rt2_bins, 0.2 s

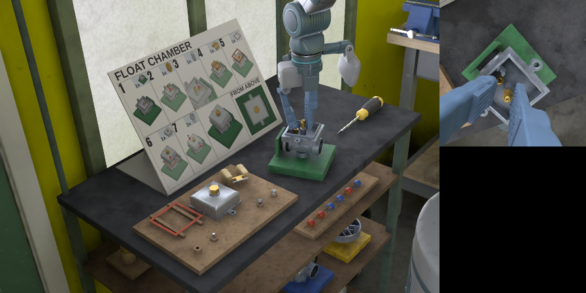R 504 -265 110, -1 0 -100, -76 -65 1, 21. Base. Camera 19 759 745, 50 -69 -52, -83 -55 -7

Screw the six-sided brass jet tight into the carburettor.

0 128 128 128 128 128 128 232 128 128 128
